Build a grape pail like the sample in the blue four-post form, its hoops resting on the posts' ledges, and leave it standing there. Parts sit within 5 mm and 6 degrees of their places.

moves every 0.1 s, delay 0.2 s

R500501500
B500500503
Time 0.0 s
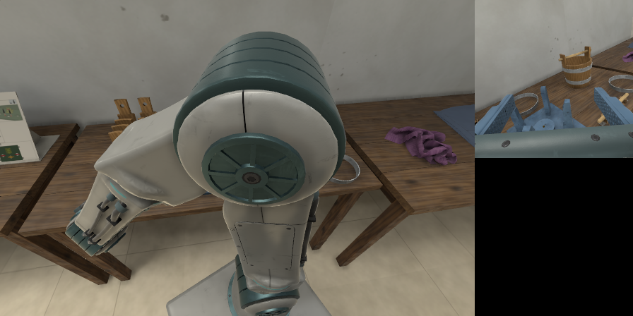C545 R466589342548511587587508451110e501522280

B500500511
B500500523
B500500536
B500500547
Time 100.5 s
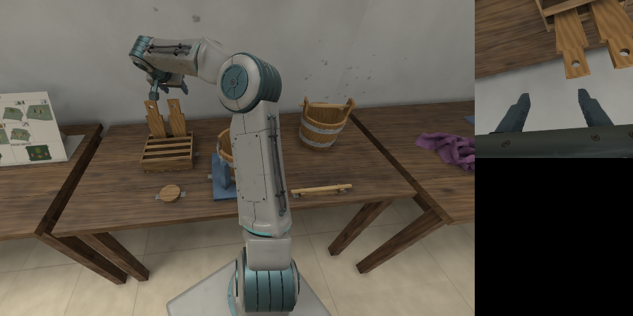C546 R439593436504578562400500506066e503545341

R491521513501495501500
R497513505
R500505502
R500502500500500500500
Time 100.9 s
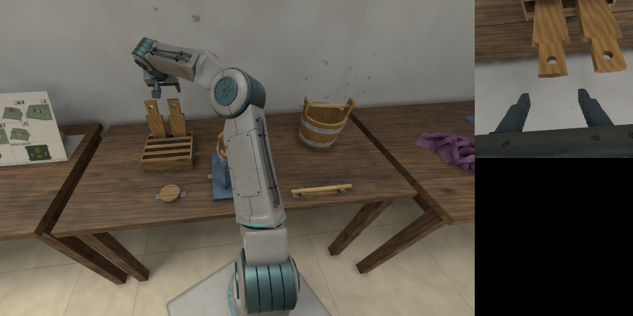C546 R430599446494578562401500489066e499554350

hold
hold
hold
R500509503
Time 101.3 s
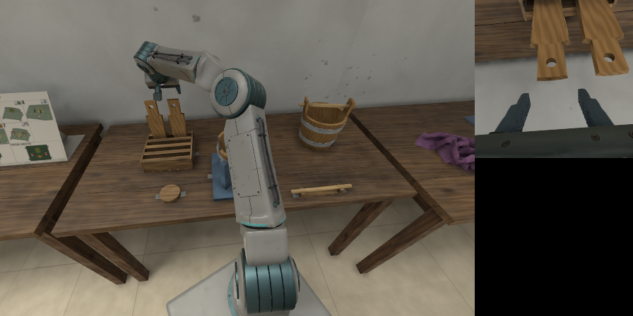C546 R430600446493578562401500489066e499554350

R500517505
R499522507
R499522507
R499520506
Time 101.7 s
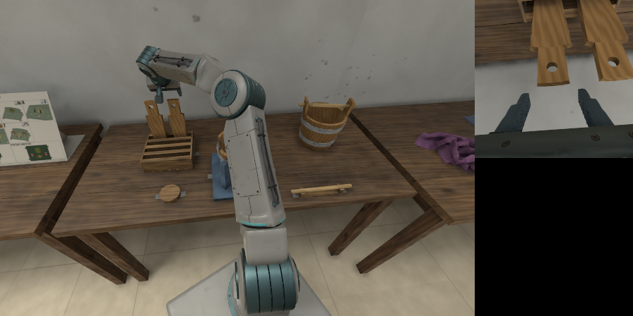C546 R430605448493578562401500489066e499555351

R500517505
R500510502
hold
hold
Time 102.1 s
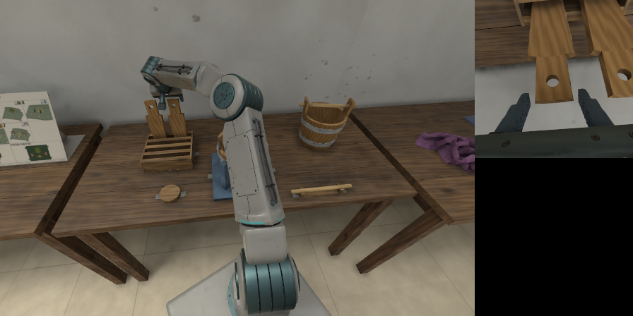C546 R430612450493578562401500489066e498559353

hold
R500501500500500500488
hold
hold
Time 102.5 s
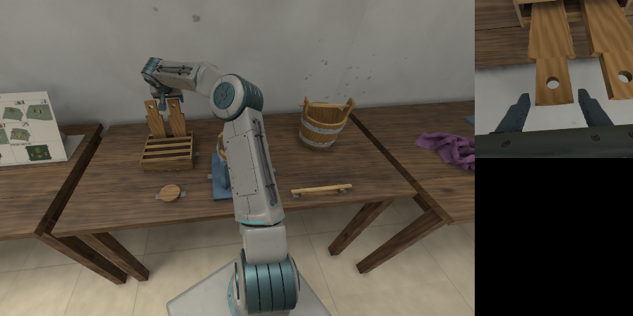C546 R430612450493578562401500489066e498559353

hold
R500501500500500500484
hold
hold
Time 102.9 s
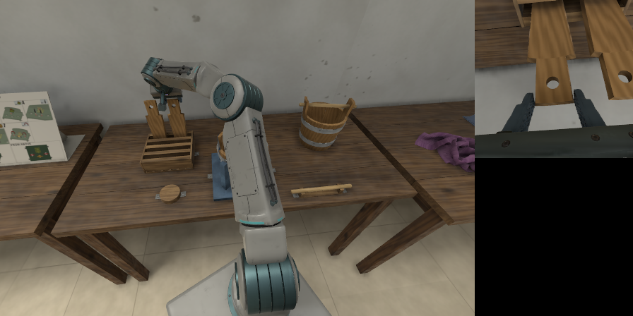C546 R430612450493578562401500489050e498559353

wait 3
R500488501
R500475502e498499499
R500462502e496498498
R501457501e495497497
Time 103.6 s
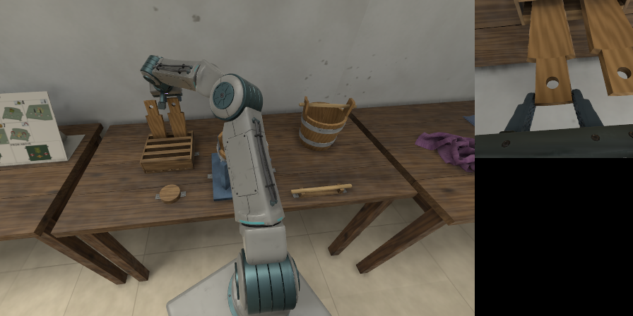C546 R430609450494578562401500489050e498559353

R503455496500495500500
R508458489500489500500
R514466484501484500500
R515474481500481500500
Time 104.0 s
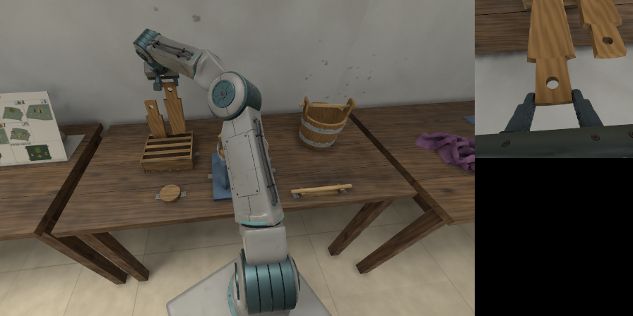C546 R431592450491578561401501484050e497557352

R515479479500480500500
R515480478500480500500
R515479477500480500500
R515479477499479500500e533498495
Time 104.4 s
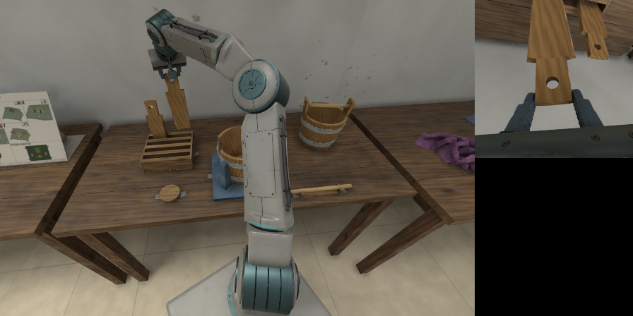C546 R437580442475578557409500459050e510549346

R515480478499479500500e532501497
R516481478500480501500e530502497
R515482477500480501500
R516484477500480500500
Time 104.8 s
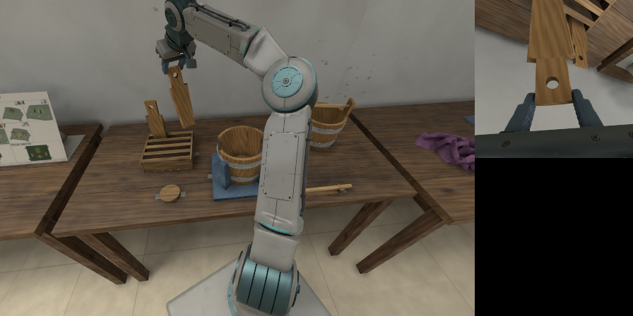C546 R443571432459578547425500434050e524547343

R516486478499480500500
R517489477499480500500
R517492477499480500500
R517496477500480500500
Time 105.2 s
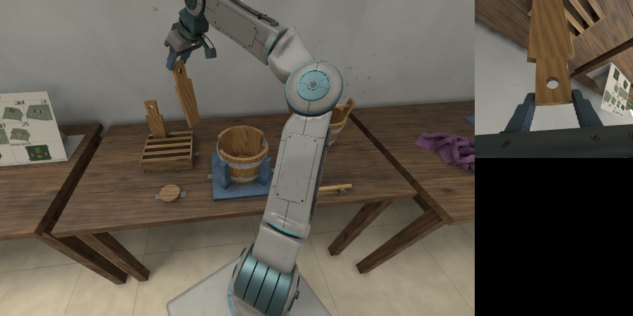C546 R449564422447578533447500415050e535548341

R518499477500480500500e520514505
R520501476500480500500
R524503473499480500500
R528505468499480500500
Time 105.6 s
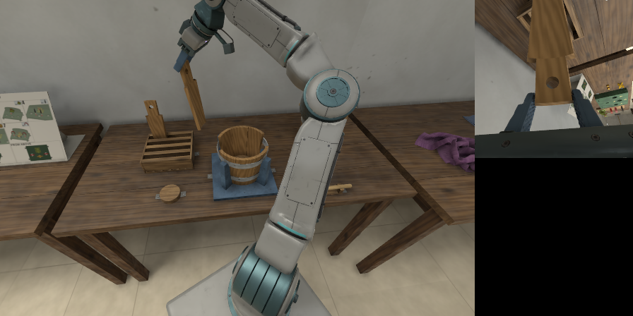C546 R457561413440578518473501404050e543552342

R532507465499481500500
R535509465499483500500e532516493
R529508471499487500500
R521506479499491500500
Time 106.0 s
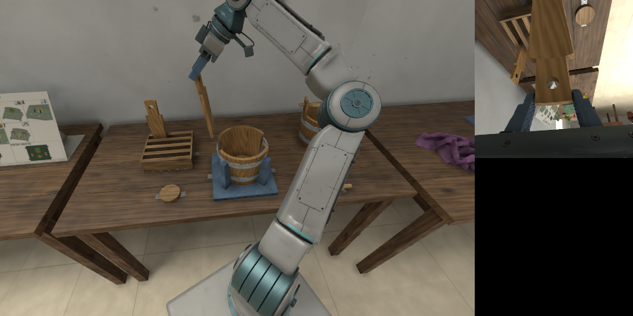C546 R468563399437577500500500400050e555557340

R510504489
R504503496
R501502500
hold
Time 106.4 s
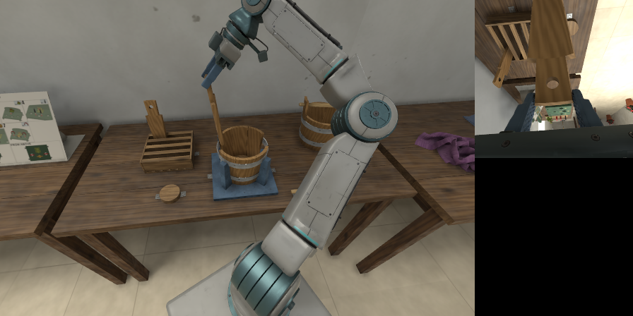C545 R475564392437577493511500401050e563561338

R500503500
R500513500
R501526500
R502537501
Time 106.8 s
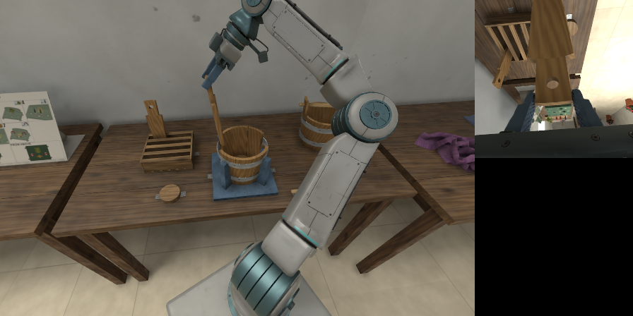C546 R476565392437577493511500401050e563562337

R502544500
R502547500e517522502
R502547500
R502542501
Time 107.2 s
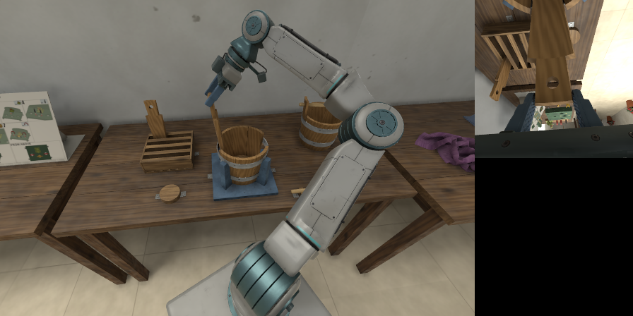C546 R476581392437577493511500401050e569567337

R502536500
R502530500
R502527500500500500500
R502523500
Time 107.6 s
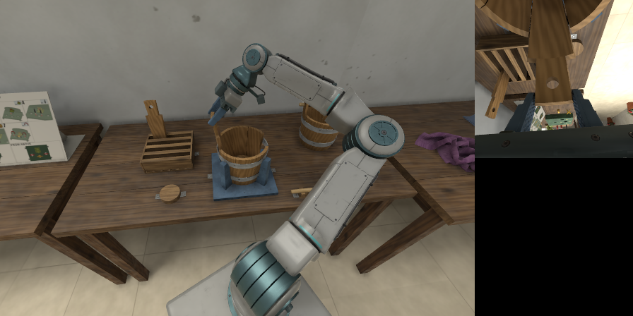C546 R477598392437577493511500401050e575575338

R501519500e505511502
R500516500
R500514500
R500509499
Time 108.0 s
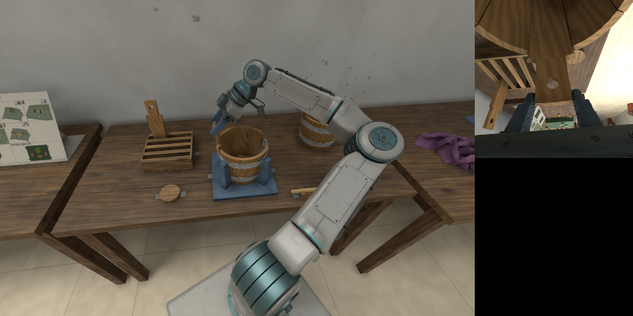C546 R477607392437577493511500401050e578580338

hold
hold
R500501500
R500501500500500499512
hold
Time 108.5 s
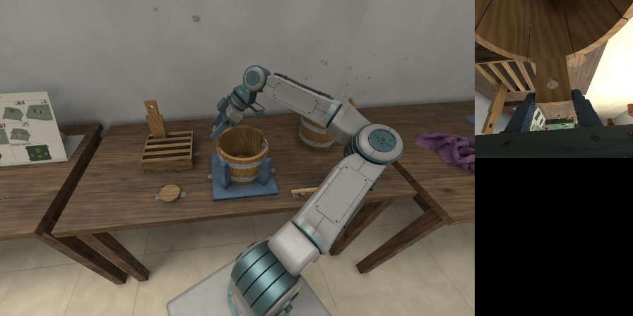C546 R477610392437577493511500401050e578582338

hold
hold
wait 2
R500489500
R500478500
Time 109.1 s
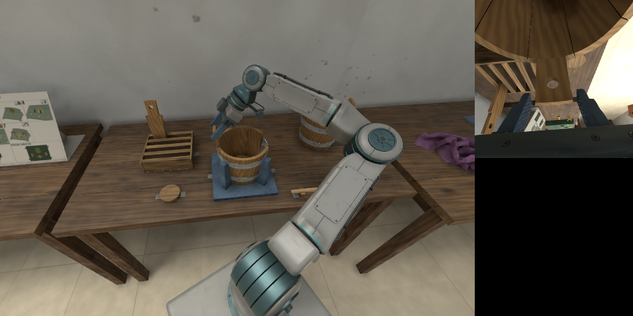C546 R477610392437578493511500401062e578582338

R498473501
R495477503500503499500
R483483511499510497500
R471489519499518495503
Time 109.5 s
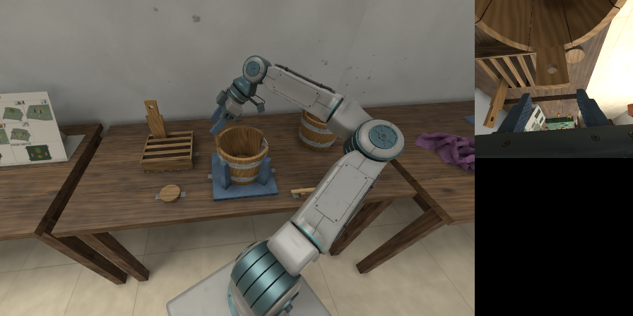C545 R477602392437578493511500401062e576578338

R460494526498524493500e460462506
R457497530498527492500e450460507
R454498531498529492500e442461507
R454497531499529492500e437465506
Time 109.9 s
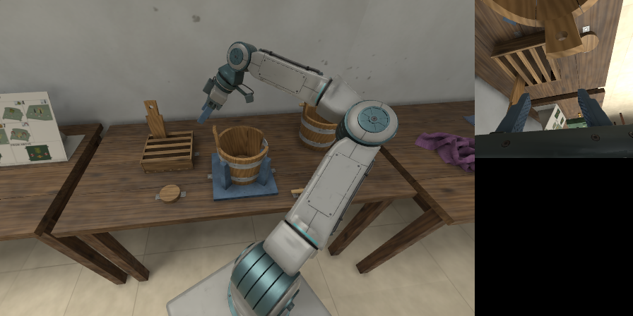C545 R467596399443582505488497401065e565565339

R454497531500530494500e435472505
R454496532501530496500e435479505
R454496531502530499500e436486505
R454495531504529500500e437493505
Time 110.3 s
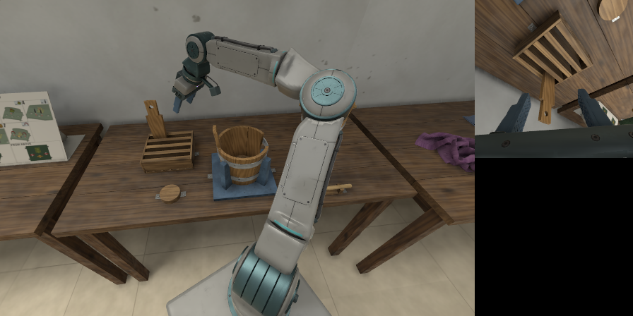C546 R448595412458588523449498414065e540551343

R454496531506529502500e437500505
R454496532507530503500e436507506
R454496532508530504500e434514507
R456498532509528504500e432521506
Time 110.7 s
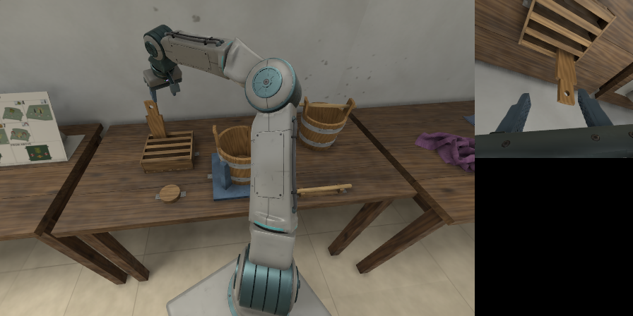C546 R429593425472587541418501442065e513548346

R461508529508524503500e437528506
R470518526506519503500e446532506
R482524520504512502500e467526506
R492523512
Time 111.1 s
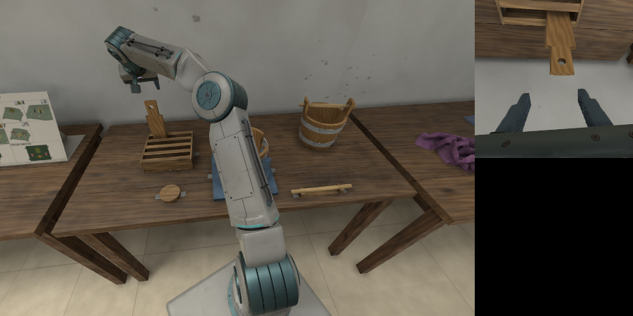C545 R411592438488581558402501478065e486557349

R499515505501502500500
hold
hold
hold
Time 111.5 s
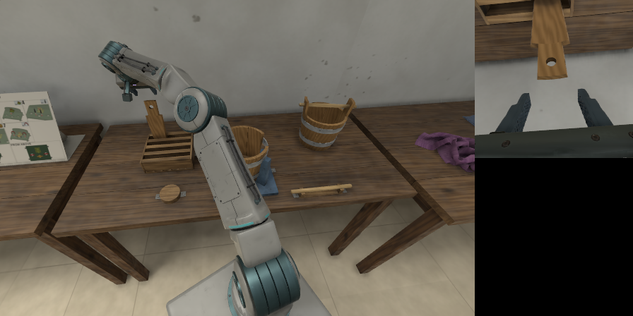C546 R406600443493578562401500489065e477564351

hold
hold
R500509503
R499517506
R499523507
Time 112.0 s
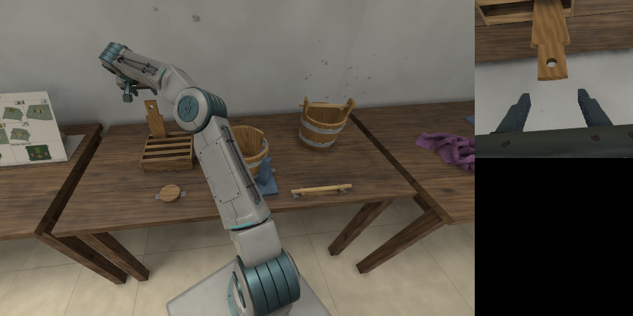C546 R406600444494578562401500489065e477564351

R499523507
R500520506501500500500
R500518505
R500510503
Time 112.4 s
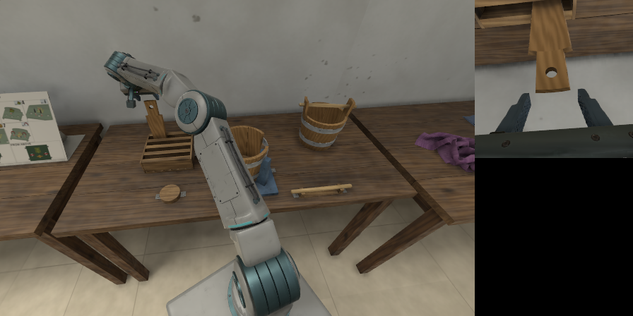C545 R406608446494578562401500489065e477567353

R500504501
hold
R500501499500500500489
hold
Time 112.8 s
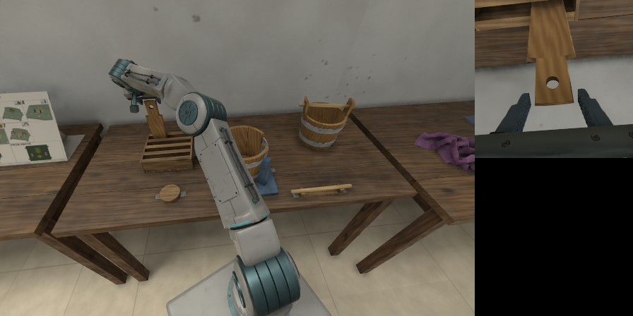C546 R406613448494578562401501489065e477569354

hold
hold
R500501500500500500484
hold
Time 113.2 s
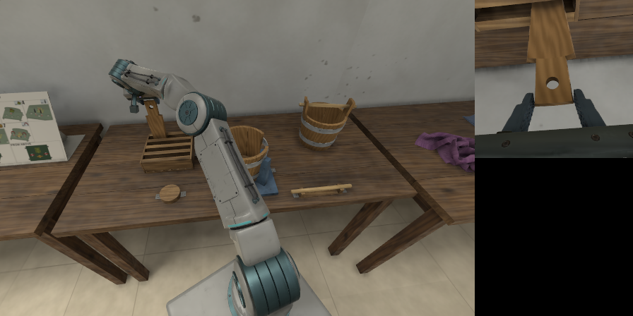C546 R406613447494578562401501489054e477569354

hold
hold
R505489501
R510477503
R515464504
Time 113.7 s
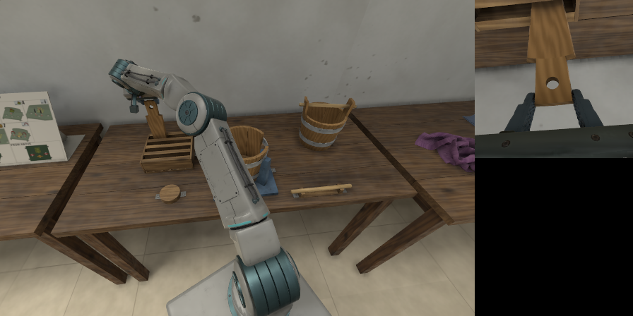C546 R406612447494578562401501489050e477569354

R517460504
R521458502500502500500
R528459499500505500500e510486495
R537463493500510500500e518480492
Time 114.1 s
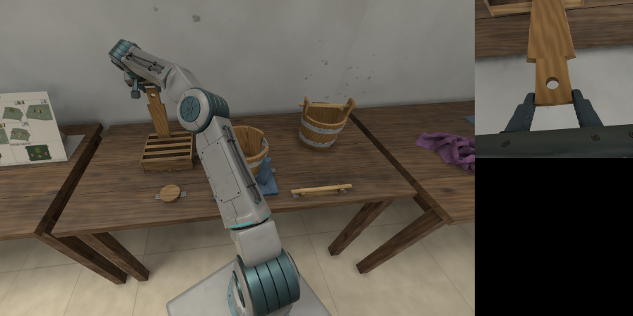C546 R412597449494578562401501489050e479565352

R545467489500514500500e524474488
R548469486500516500500
R549471485500517500500
R549472485500517499500
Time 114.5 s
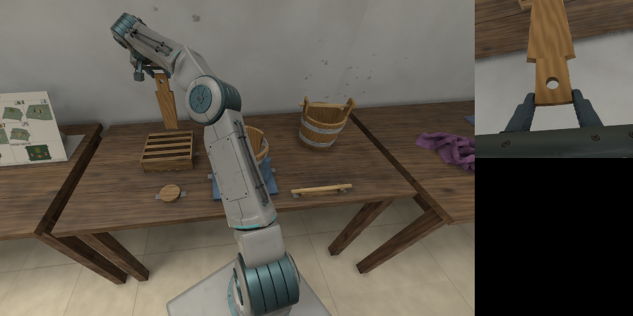C546 R428582446503578563400500505050e485557348

R549472485500517499500
R550474484500518500500
R552477484500519500500
R552482482500520500500e518485485
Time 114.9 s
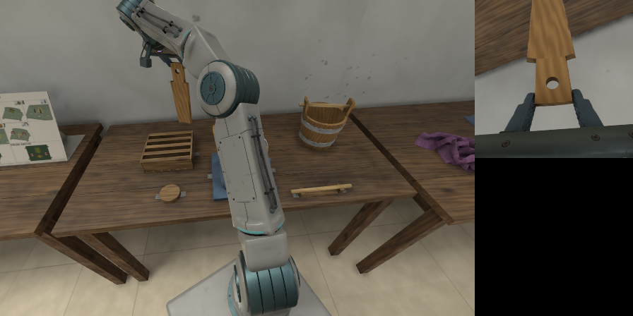C546 R449570439519578560404501529050e494547341

R551487482500520500500
R550493483500520500500
R549497482499520500500
R547500482499520500500
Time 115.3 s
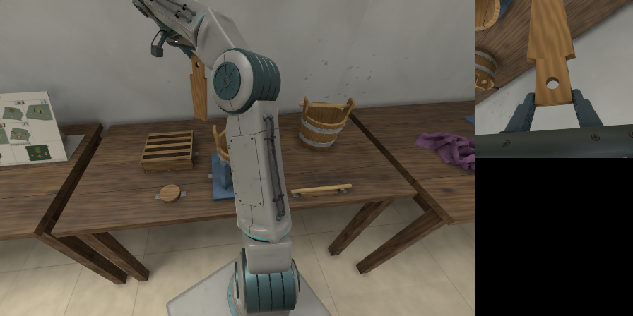C546 R470562432534578553416500555050e502539334

R547500482500520500500
R547501481500520500500
R548501479500520500500
R548502478500520499500e514492487
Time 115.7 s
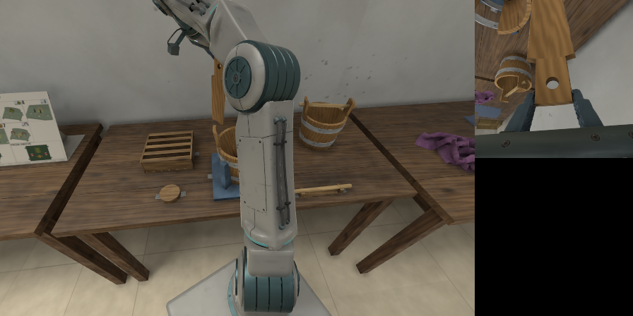C546 R490561424548578541435500576050e507535328

R548503475500520500500
R549504472499520500500
R549504469499519500500
R547505468500518500500
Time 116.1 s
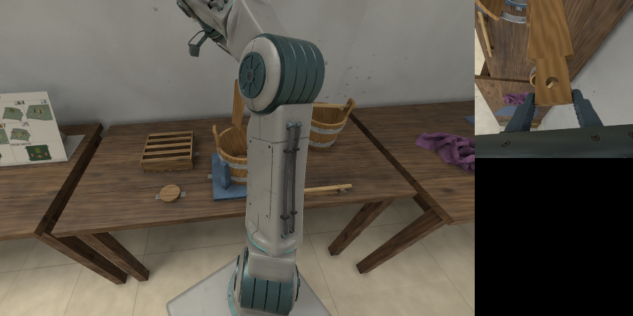C546 R510563414558578525460500592050e513531321

R543506469500516500500
R534505474500513500500
R523504482500509500500
R511502491
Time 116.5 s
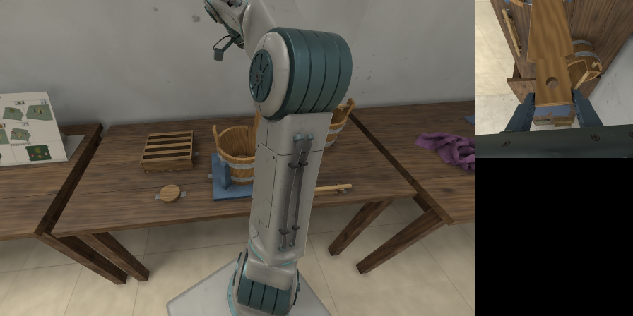C545 R529564401562578510483500599050e515527311

R504501497
R500501500
hold
hold
hold
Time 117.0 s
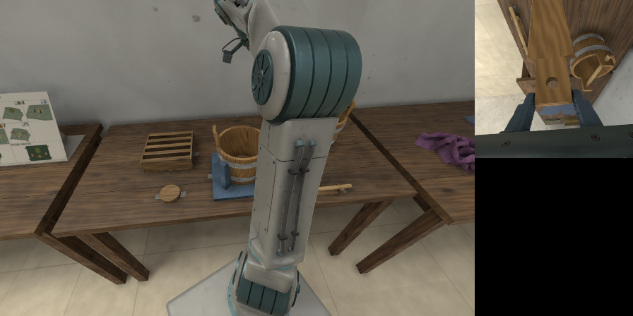C546 R533565397563578507489500599050e516526307

R499513500
R499526500
R498538500499500499500
R498544499e504502505
R497547499
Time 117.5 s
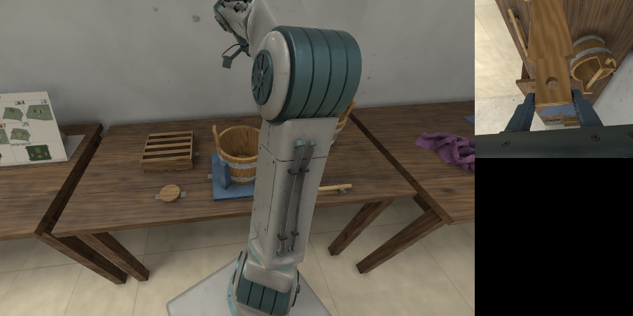C546 R533570398563578507489500599050e516526307

R498546499
R497542500500500500500
R498536500
R499531499
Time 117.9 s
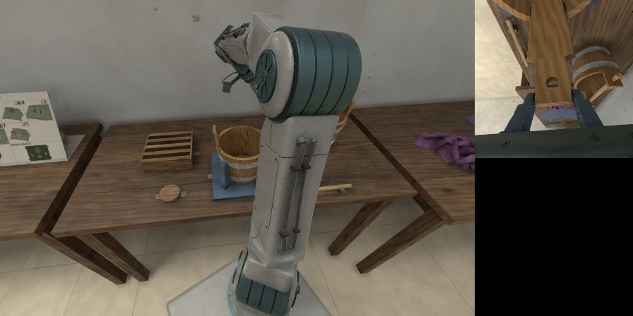C545 R532588397563577507489501599050e517526309

R499527499500500500500
R498523500
R498519500
R499516499
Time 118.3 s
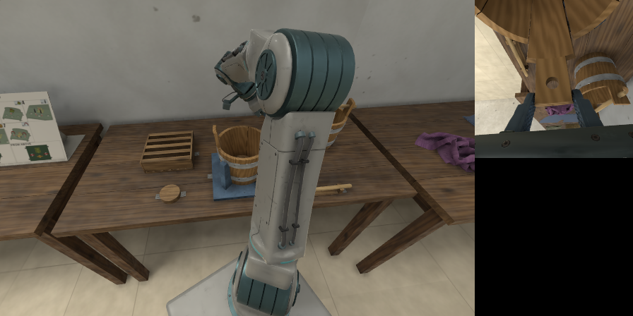C545 R532602397564577507489501599050e518528313

R500514500500500501500
R500509500
hold
hold
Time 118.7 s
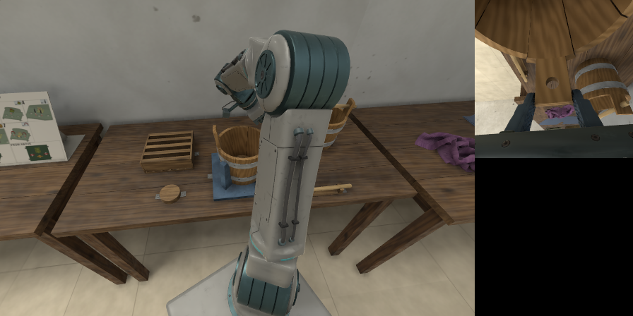C546 R531609397564577507489501599050e518529316

hold
R500501500500500500512
hold
hold
R500501500
